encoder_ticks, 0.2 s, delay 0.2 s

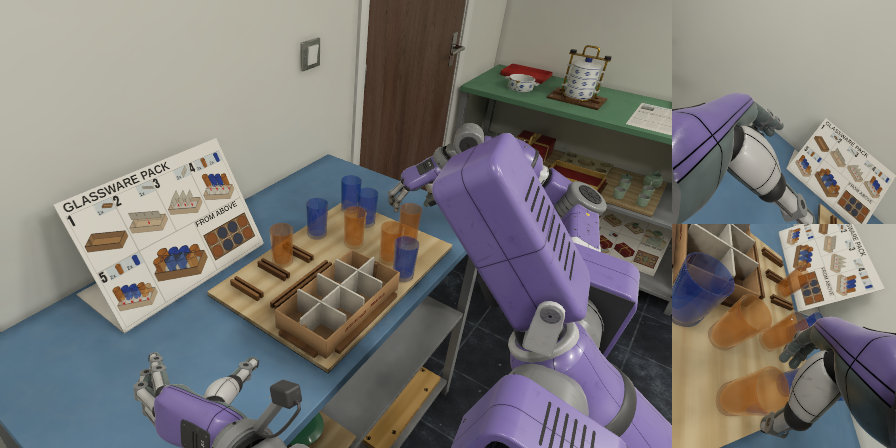R joints 131 89 -72 100 100 -73 -35, 501 -442 131, 19 -23 -95, 75 66 0, 68, tips 15 5 124, 24 88 125, 6 88 125, -10 40 66. L joints 54 70 37 119 87 -71 83, 484 338 317, 52 -79 -33, -84 -54 -5, 96, tips 15 12 123, 21 -106 124, 4 -106 125, -13 -107 122. Torso joints 250. Base. Camera 152 630 815, 39 -73 -56, -87 -49 3
3544,3061,1233,3185,3182,1221,1647,68,15,5,124,24,88,125,6,88,125,-10,40,66,2665,2841,2470,3402,3040,1238,2990,96,15,12,123,21,-106,124,4,-106,125,-13,-107,122,250,0,0,2048

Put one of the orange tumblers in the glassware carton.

3513,3080,1216,3201,3182,1270,1635,53,15,13,124,24,79,125,6,79,125,-10,40,65,2665,2841,2470,3402,3040,1238,2990,96,15,12,123,21,-106,124,4,-106,125,-13,-107,122,250,0,0,2048
